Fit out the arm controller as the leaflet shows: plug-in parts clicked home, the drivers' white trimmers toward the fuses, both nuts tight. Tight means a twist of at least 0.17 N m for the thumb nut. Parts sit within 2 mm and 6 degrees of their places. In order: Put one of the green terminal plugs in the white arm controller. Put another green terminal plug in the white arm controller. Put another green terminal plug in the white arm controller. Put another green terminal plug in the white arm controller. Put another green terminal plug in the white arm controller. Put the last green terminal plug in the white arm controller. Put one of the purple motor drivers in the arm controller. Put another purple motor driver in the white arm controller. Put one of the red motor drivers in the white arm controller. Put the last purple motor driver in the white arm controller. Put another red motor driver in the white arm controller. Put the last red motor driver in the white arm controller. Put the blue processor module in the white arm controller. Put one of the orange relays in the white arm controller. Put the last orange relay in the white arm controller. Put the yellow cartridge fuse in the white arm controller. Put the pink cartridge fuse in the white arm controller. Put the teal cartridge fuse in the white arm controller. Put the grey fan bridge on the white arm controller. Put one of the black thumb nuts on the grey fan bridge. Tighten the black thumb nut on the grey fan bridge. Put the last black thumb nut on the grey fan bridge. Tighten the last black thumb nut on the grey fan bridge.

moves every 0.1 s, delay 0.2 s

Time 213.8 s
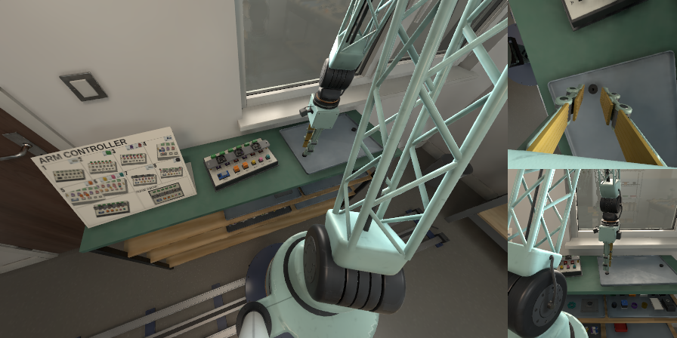C556 R564653385499600500503500600038e558460340

hold
R500510501
R500518501
R501520501
R500514500
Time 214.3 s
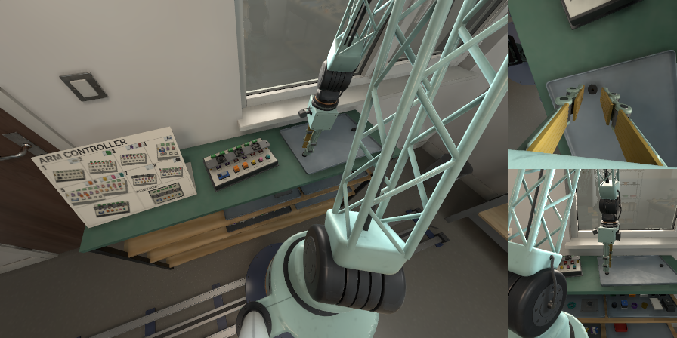C556 R564656386500600500503500600038e558463344

R500509501
R500505500500500500475
hold
R500501500
hold
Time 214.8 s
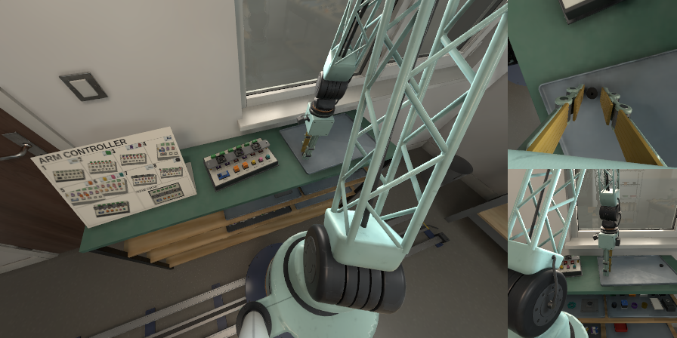C556 R564662386500600500503500600032e559466348

hold
hold
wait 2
R500487500
R499471500
R495454498500498500500
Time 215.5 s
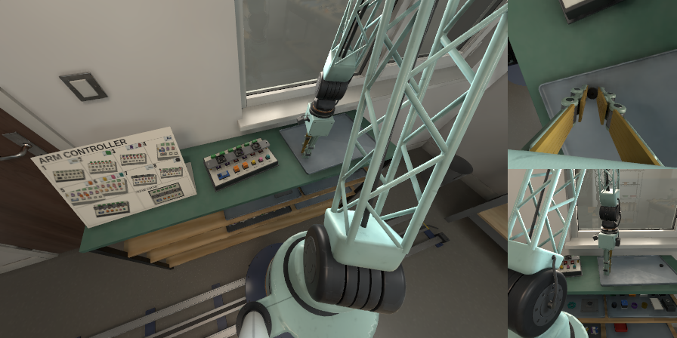C556 R564662385500600500503500600022e559464346

R489448498500494500500
R475449493499487500500
R461457491499479500500
R449472489498473500500
R443484487498470501500
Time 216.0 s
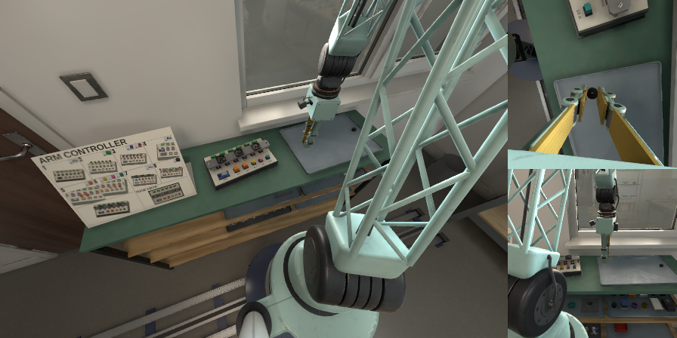C556 R556637384501600501489499599022e549450320

R439494486498468502500
R438498483498467503500
R439501484499468504500
R440501485498468504500
R441501485498469504500
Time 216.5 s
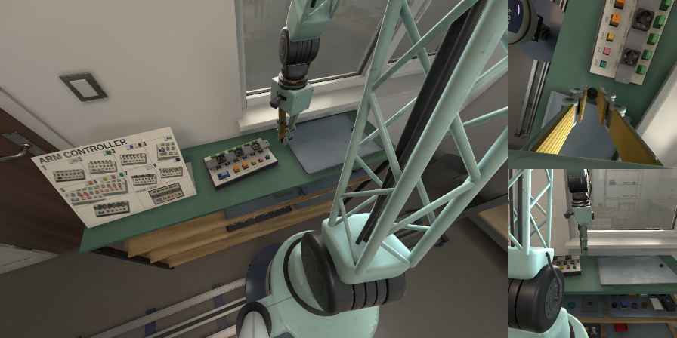C556 R525630376504600501436502577022e533447312

R441501486498469504500
R440501485498469504500
R440501485498469503500
R439501484498468503500
R438501484498467504500
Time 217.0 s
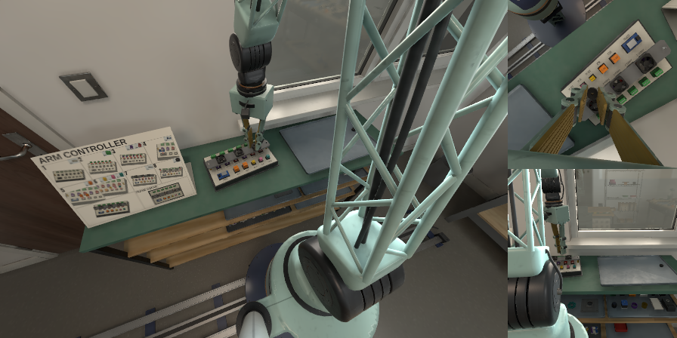C556 R493630369503600501404502529022e518448309

R438502484498468504500
R439504485498468503500
R444509486498471503500
R453513489498475503500
R470517493499484503500
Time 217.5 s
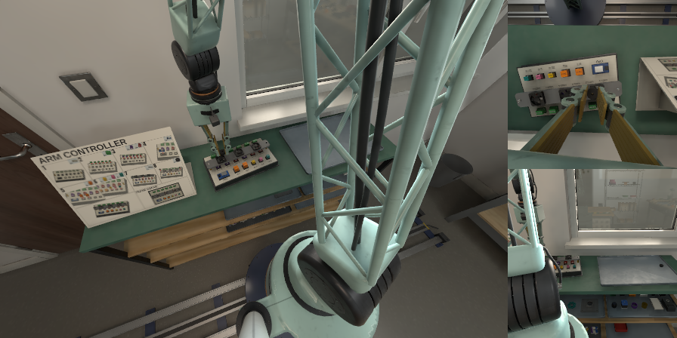C556 R460631361503600501405503469022e501451307

R488520496499493503500
R498517498
R500510500
R500504500
hold
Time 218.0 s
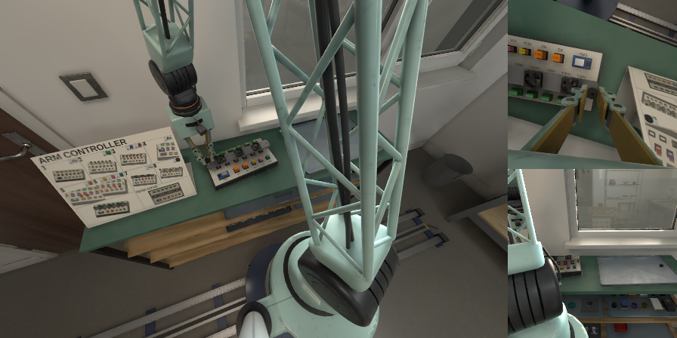C556 R450640358500600500413500451022e493456312

hold
hold
R500501500
R499503500
R499504500499500499500
R499504501
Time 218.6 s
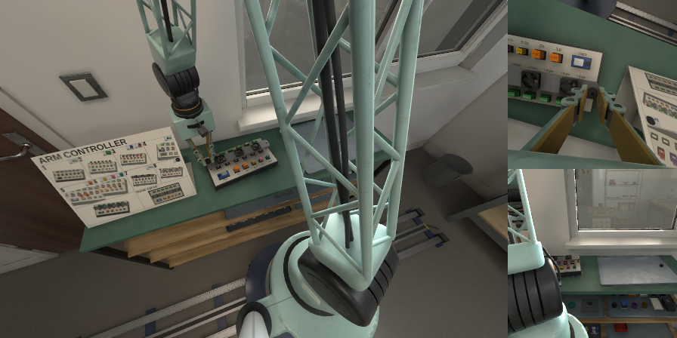C556 R450641358500600500413500451022e492456313

R500504501
R500505500
R500505499
hold
R500500500
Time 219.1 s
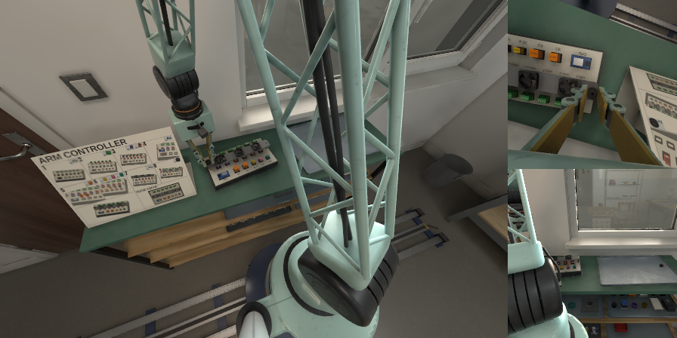C556 R450643358501600499413501451022e490458314

hold
hold
hold
hold
hold
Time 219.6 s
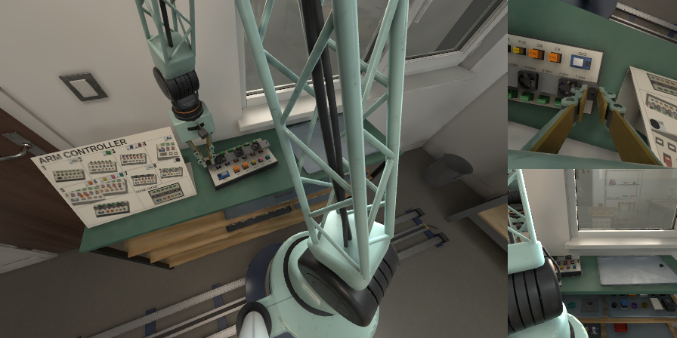C556 R450643358501600499413501451022e491458314

R499500500501517501500
R499500500501534501500
R499500500501540501500
R499500500500539501500
R499500500500539501500
R499500500500540500500
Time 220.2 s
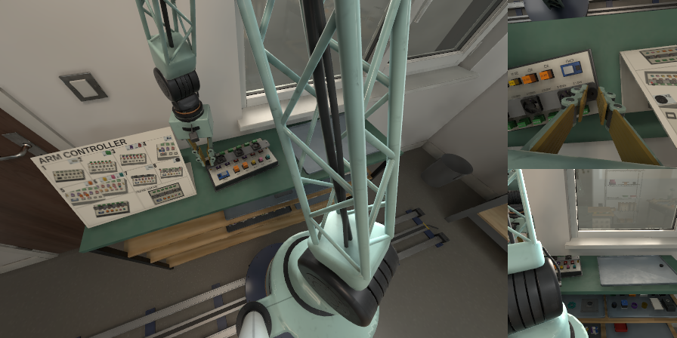C556 R450643358500600500400500504022e491457314

R499500500500540500500
R499500500500540501500
R499500500500540500500
R499500500500539500500
R499500500500539501500
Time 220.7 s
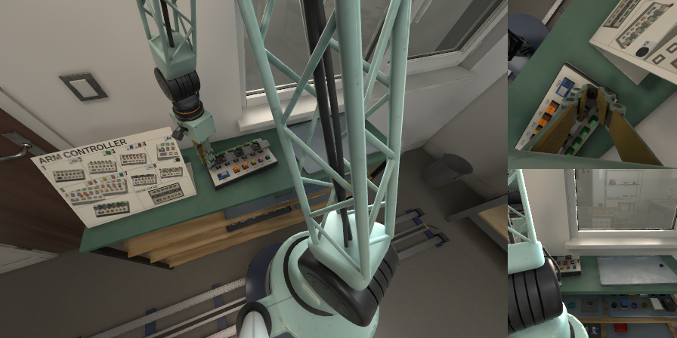C556 R450643358501600500431500572022e491457314

R499500500500540501500
R499500500500539500500
R499500500500539500500
R499500500500539500500
R499500500500539500500
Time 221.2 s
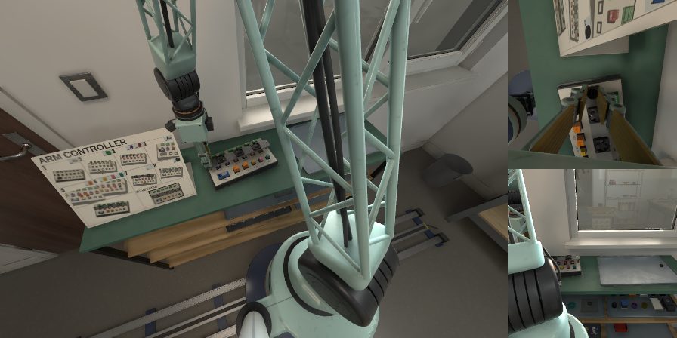C556 R450643358500600500499500600022e491457314

R499500500500540500500
R499500500500540500500
R499500500500539500500
R499500500500539500500
R499499500500539500500
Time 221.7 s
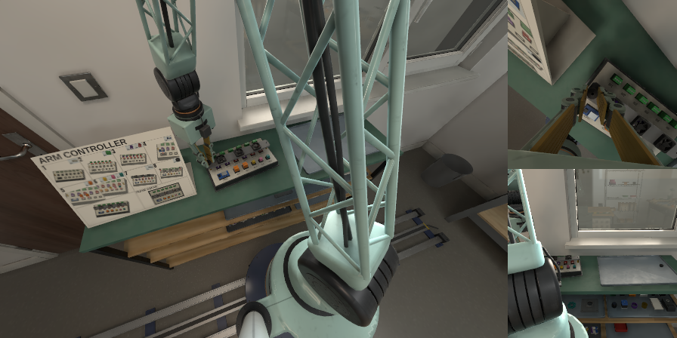C556 R450643358500600500568500573022e491457314

R499499500500539501500
R499499500500540500500
R499499500500539500500
R499499500500539500500
R499499500500539500500
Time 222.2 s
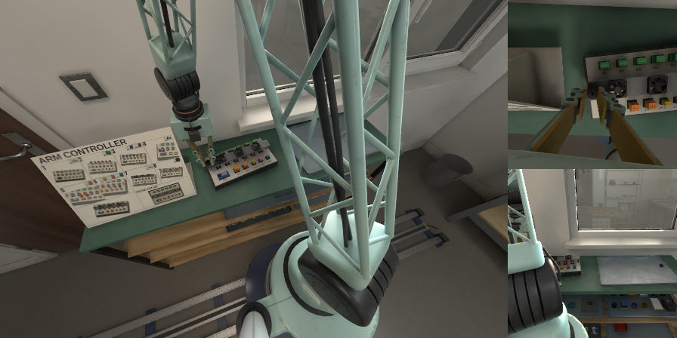C556 R450643358500600499600500507022e491457314

R499499500500539500500
R499499500500540500500
R499499500500539500500
R499499500500539500500
R499499500500539500500
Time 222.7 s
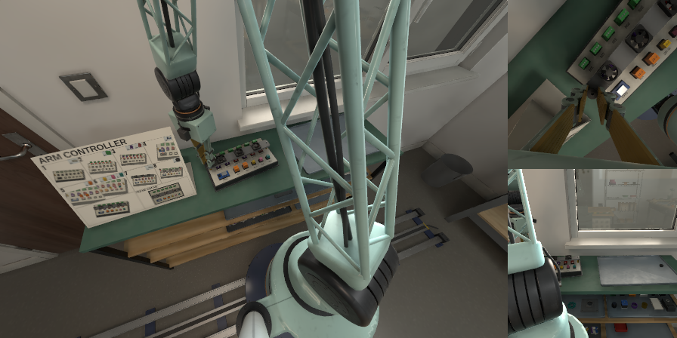C556 R450643358500600500577500436022e491457314

R499499500500539500500
R499499500500539500500
R499499500500539500500
R499499500500539500500
R499499500500539500500
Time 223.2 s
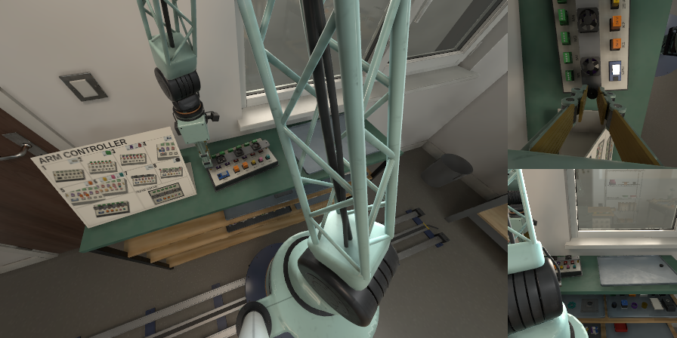C556 R450644358500600500512500401022e491457314

R499499500500540500500
R499499500500534500500
R499499500500519500500
hold
hold
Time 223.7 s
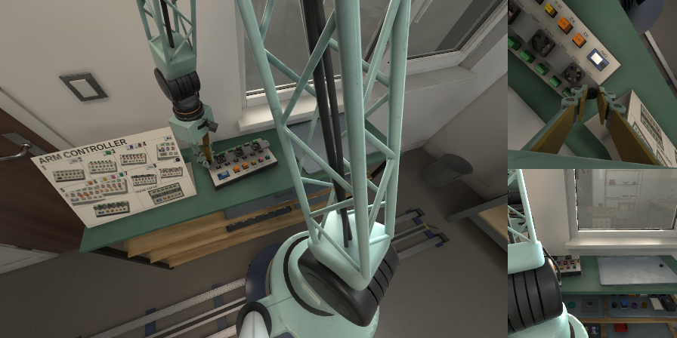C556 R450644358500600500452500412022e491457314

R500500500500500500500
hold
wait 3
R500500500500500500510
R500500500500500500509
hold
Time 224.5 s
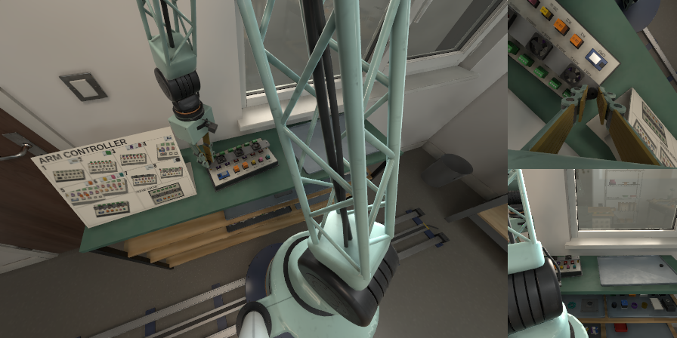C556 R450644358500600500451500413022e491457314

hold
hold
hold
R500500500500491500500
R500500500500475500500
R499500500500465500500
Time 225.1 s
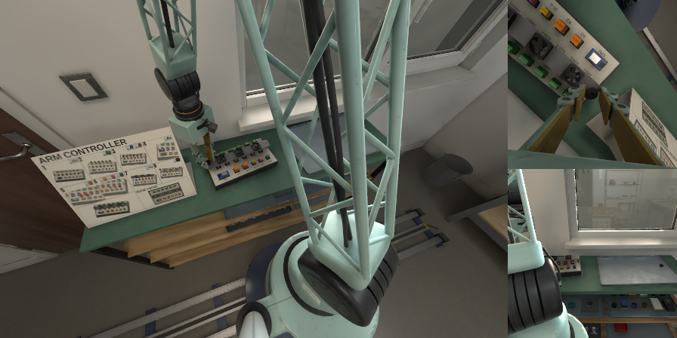C556 R450644358500600500453500412031e491457314

R499500500500462500500
R500500500500461500500
R500500500500461500500
R500500500500461500500
R500500500500461500500
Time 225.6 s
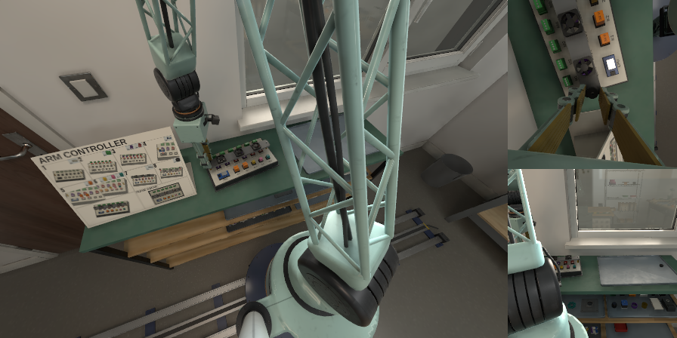C556 R450644358500600500519500402031e491457314

R500500500500461500500
R500500500500461500500
R500500500500461500500
R500500500500461500500
R500500500500460500500
